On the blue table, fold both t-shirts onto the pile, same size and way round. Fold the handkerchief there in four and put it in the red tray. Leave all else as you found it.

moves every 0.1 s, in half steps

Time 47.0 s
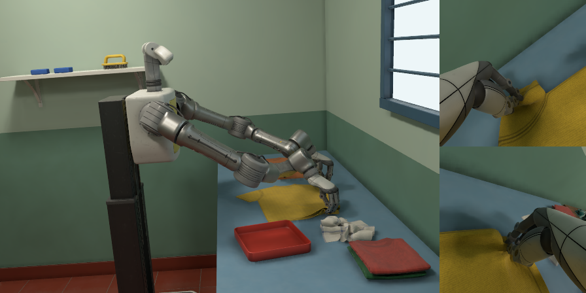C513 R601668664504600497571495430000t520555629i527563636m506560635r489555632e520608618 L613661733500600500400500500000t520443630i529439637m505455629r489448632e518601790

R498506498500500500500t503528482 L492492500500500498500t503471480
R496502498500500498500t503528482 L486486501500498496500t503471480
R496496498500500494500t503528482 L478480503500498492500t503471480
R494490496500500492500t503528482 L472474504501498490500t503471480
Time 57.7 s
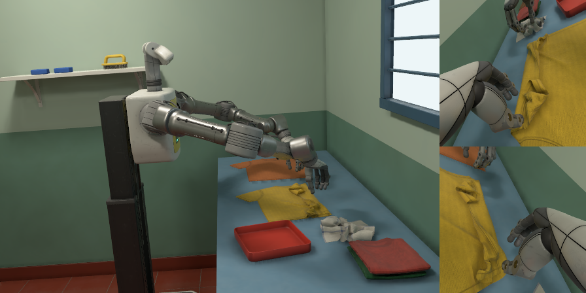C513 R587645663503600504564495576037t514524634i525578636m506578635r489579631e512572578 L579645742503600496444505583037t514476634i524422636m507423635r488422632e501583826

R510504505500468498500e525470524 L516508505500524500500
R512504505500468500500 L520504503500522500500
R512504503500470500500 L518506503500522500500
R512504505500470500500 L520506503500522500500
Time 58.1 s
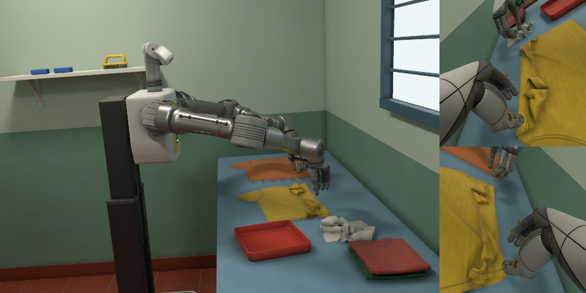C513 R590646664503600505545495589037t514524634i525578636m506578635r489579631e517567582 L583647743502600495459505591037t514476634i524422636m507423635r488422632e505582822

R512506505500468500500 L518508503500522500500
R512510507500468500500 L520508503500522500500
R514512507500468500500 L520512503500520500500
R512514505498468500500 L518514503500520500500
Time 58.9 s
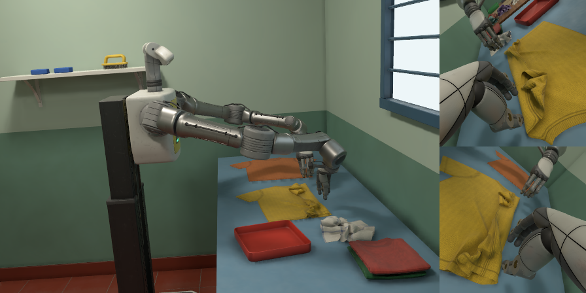C513 R595653666500600506500494600037t514524634i525578636m506578635r489579631e524579597 L591654744501600494490506599037t514476634i524422636m507423635r488422632e513586810

R502524502500476500500 L504528500500516500500
R500526502498486500500 L500532500500510500500
R498526500498492500500 L498532500
R498520498 L496528500502502500500e509510479
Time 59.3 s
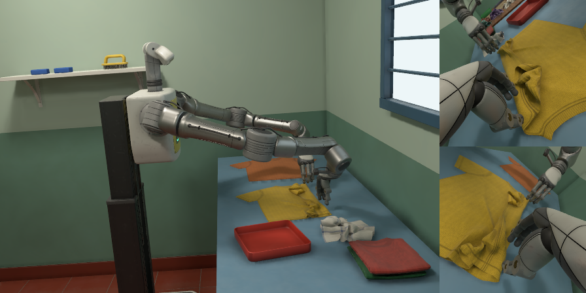C513 R596659666499600505489495599037t514524634i525578636m506578635r489579631e526582605 L591661744500600494496506600037t514476634i524422636m507423635r488422632e515590805

R496514500 L496518500
L498506500
hold
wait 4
L496496498
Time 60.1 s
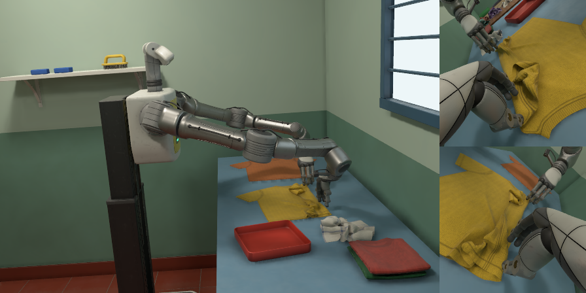C513 R596660666499600505489495599037t514524634i525578636m506578635r489579631e526583606 L591663744500600495497505600037t514476634i524422636m507423635r488422632e516591804

hold
L496496498
hold
hold
R498500500 L498500500
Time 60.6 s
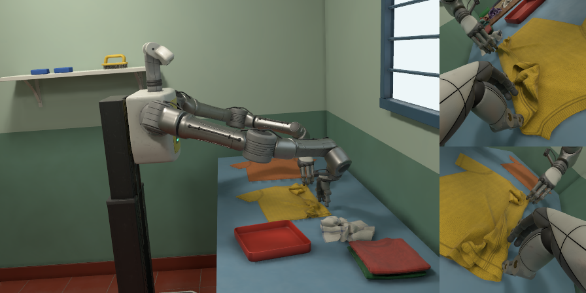C513 R596660666499600505489495599037t514524634i525578636m506578635r489579631e526583606 L591663744500600495497505600037t514476634i524422636m507423635r488422632e516590804

R498504500 L498502500
R496510500 L498504500
R496512500 L498508500
R498514500500500498500 L498510498
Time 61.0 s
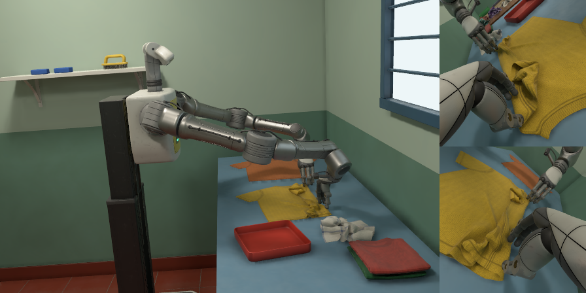C513 R596663666499600505489495599037t514524634i525578636m506578635r489579631e526585607 L591664744500600495497505600037t514476634i524422636m507423635r488422632e516591804

R498516500 L498510498
R498516498 L500510500500498498500
R498514498 L500508500
R498510500 L498506500
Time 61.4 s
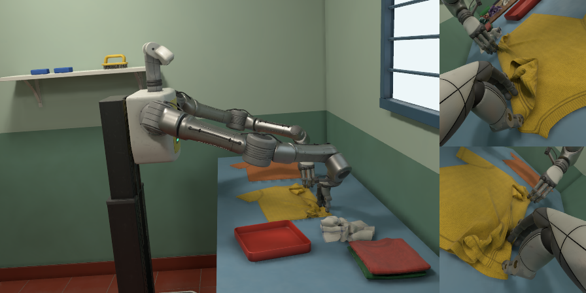C513 R596667666500600505489495599037t514524634i525578636m506578635r489579631e526587608 L592667744501600495496505600037t514476634i524422636m507423635r488422632e516593803

R496506500
hold
L498500498
R498498500
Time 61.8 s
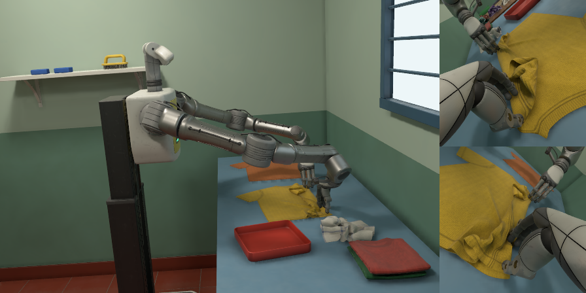C513 R596667666500600505489495599037t514524634i525578636m506578635r489579631e526588609 L592667744501600495496505600037t514476634i524422636m507423635r488422632e516593803

hold
Lt500501500
hold
R496500500 L496502500m499499500
R496502500 L496504500
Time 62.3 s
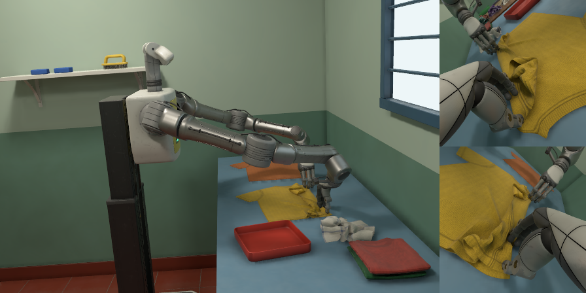C513 R596668666500600505489495599037t514524634i525578636m506578635r489579631e526588609 L592667744501600495496505600037t514476634i524422636m506423635r488422632e516593802

L498506500
R498502500
Rt500499501 L496506500
R498502500t500500501i500498500m500499501r500498500 Lt500499500i500502500m501501500r500502500
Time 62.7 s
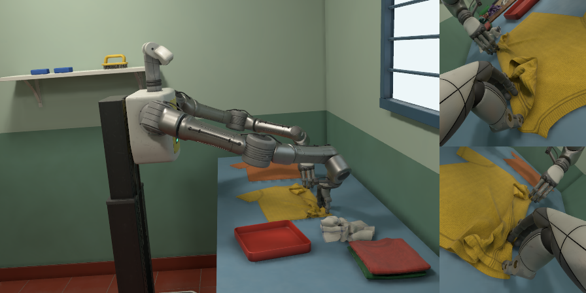C513 R596668666500600505489495599037t514524634i525578636m506578635r489579631e526588610 L592668744501600495496505600037t514476634i524422636m506422635r488422632e516593802

R498504502t500503500i500497499r500496500 L498506498t500496499i500503499r500504500
Rt501515497i499490498m500496499r500493500 L498508496t501486497i500509498m500504499r500506500
R496504504t503529491i499483496m500491497r500494500 L496506494t503471492i499516496m500507498
R496502506t504539484i498478493m500488496 L496506494t504461484i498522493m499511496
